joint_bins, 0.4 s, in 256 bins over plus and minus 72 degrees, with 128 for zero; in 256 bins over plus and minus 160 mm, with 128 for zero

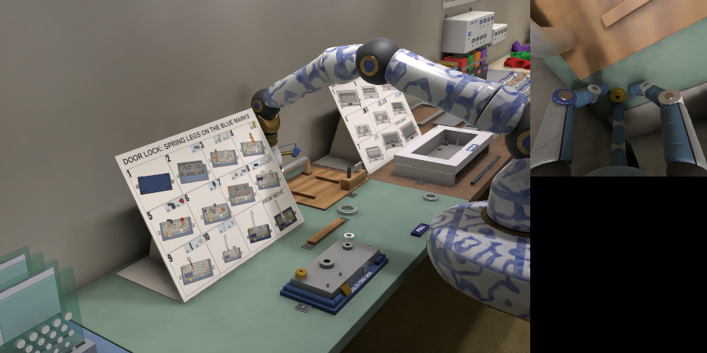R joints 10 65 -3 55 5 59 -127, 673 -113 836, 2 3 -100, -40 92 2, 36, tips 0 -26 146, 22 13 146, -23 13 147. Torso joints 548. Base. Camera 71 1113 1426, 41 -84 -36, -90 -43 -2

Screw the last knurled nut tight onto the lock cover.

128 128 128 128 128 128 128 39 128 132 128 124 125 128 133 125 128 128 128 128 128
